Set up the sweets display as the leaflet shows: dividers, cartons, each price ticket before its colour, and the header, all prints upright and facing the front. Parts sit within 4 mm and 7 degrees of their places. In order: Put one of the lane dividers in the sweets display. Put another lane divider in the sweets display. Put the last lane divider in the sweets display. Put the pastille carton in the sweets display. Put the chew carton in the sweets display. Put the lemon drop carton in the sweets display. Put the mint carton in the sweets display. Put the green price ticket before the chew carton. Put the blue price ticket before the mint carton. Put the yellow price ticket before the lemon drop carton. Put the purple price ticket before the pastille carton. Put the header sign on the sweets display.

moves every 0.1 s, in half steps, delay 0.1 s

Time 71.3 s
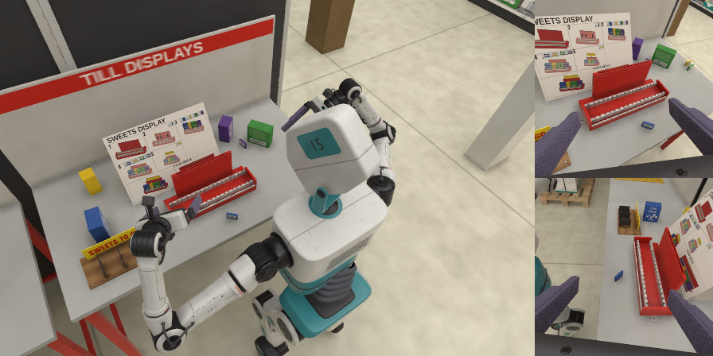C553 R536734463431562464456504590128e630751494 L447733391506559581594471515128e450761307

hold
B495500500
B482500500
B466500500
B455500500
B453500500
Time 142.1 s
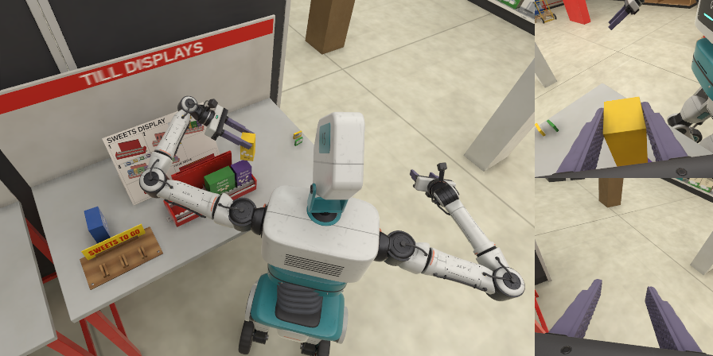C553 R671775465512557581599500485063e688746340 L504752480585550484482499402050e425740421

L519508514502508501500
L505502504
hold
hold
hold
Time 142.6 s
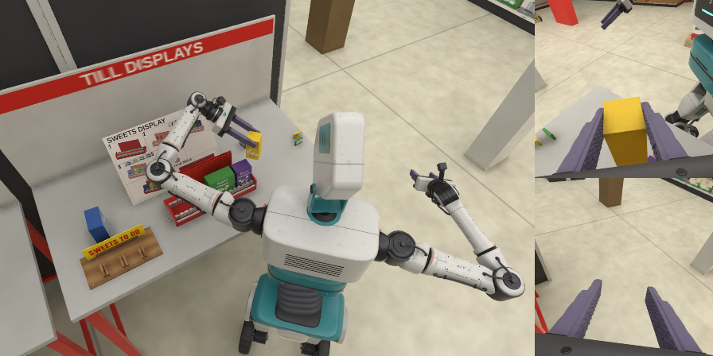C553 R671774465512557581599500485063e688746340 L507753481585550482479500402050e427739425

hold
B498500504
B493500515
B485500530
R497498500 L495498496501498498500 B477499544
B471498556
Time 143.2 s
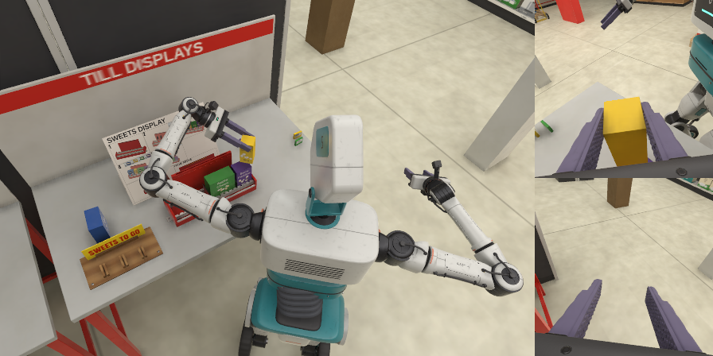C553 R661775469505557582600500494063e689746346 L496753471586550489488500401050e421739408

R498498499 B468498564
B466498567
B466498567
B469498563
B473498556
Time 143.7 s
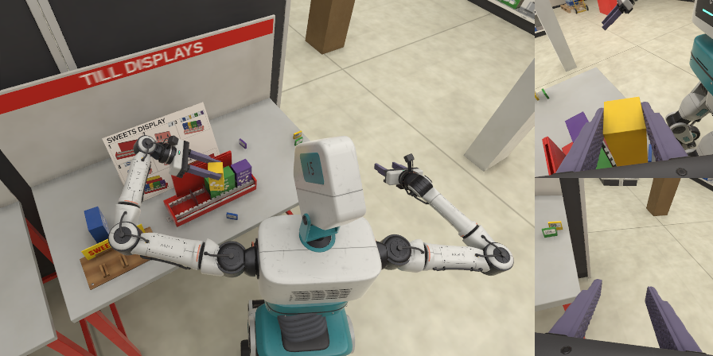C553 R630774475484557580598500519063e688746363 L469753434586550512513501401050e413739354

B478499545
B484500531
B492500515
R502502501 B499500509
R504504501 L504502505 B501500517
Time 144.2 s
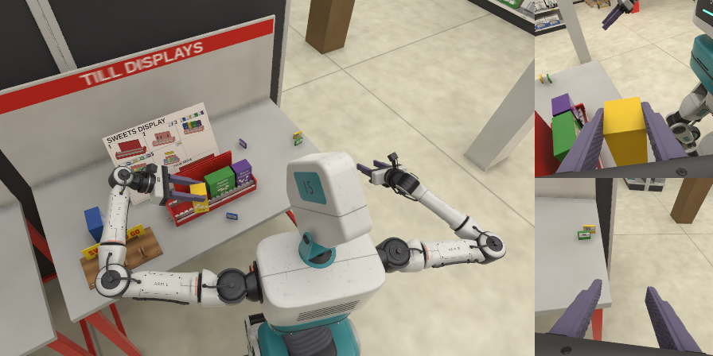C553 R617774474476557578596500529063e686746370 L461753418584550521524501403050e414739333

R500502500 L500500503 B500500534
L497498498 B499500550
R497498500 B499500560
L498500499 B500500564
B500500563
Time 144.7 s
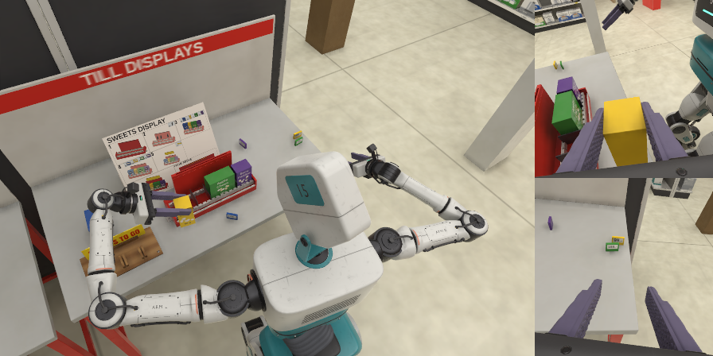C553 R588774485461557572588500547063e677746395 L447753399579550537542500409050e417739306

B499500557
B499500546
B500500531
B500500514
R503500500 L502500504498502499500
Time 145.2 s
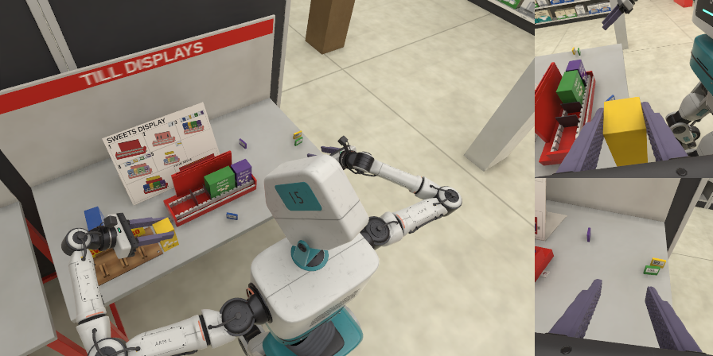C553 R565774488451557565580500560063e666746413 L438753382572550548555500417050e423739285

hold
hold
hold
hold
hold
L506500519
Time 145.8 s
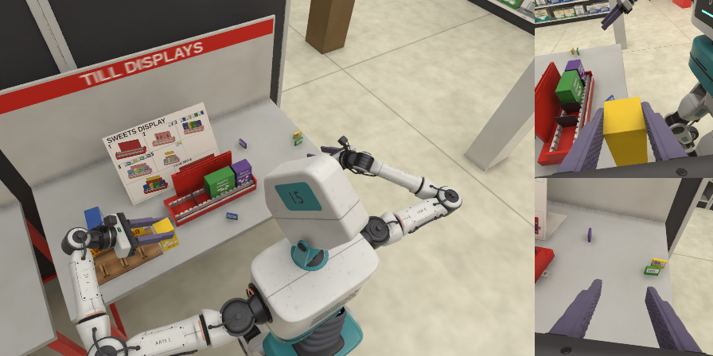C553 R566774488451557566580500560063e666746412 L439753382573550547555500416050e423739286

L509500542
L515502569
L520502590
L521502598
L521502598
